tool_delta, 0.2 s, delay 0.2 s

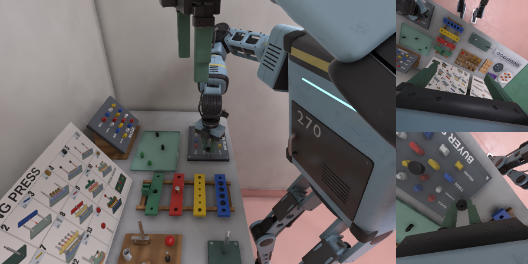R 59 573 685, 0 100 0, 84 0 -55, 23. L -8 108 353, 0 100 0, 25 0 -97, 110. Base. Camera 632, 1 58 81, 100 -2 0

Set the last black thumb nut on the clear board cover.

R501501501500500603477 L500500500 B500500500
